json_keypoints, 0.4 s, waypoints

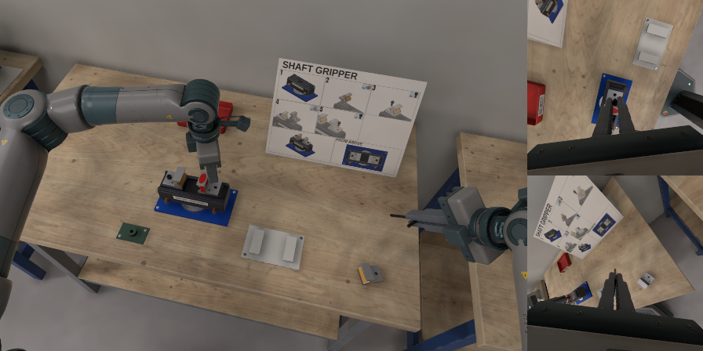R 726 -304 264, 30 50 -82, -32 -75 -57, 5. L 640 167 165, 0 0 -100, -75 -66 0, 12. Base. Camera 249 -193 941, 49 26 -83, 51 -86 3
{"right": {"points": [690.4, -363.9, 361.5, 730.2, -295.0, 270.7, 722.0, -314.0, 256.3]}, "left": {"points": [640.0, 167.9, 284.5, 628.1, 156.9, 164.6, 651.7, 177.9, 164.5]}, "base": [0.0, 0.0, 0.000]}

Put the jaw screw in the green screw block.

{"right": {"points": [690.4, -364.2, 361.4, 729.4, -297.2, 269.2, 722.9, -312.2, 257.7]}, "left": {"points": [583.8, 213.5, 311.0, 577.2, 205.9, 191.0, 590.9, 220.6, 191.0]}, "base": [0.1, 0.0, 0.000]}
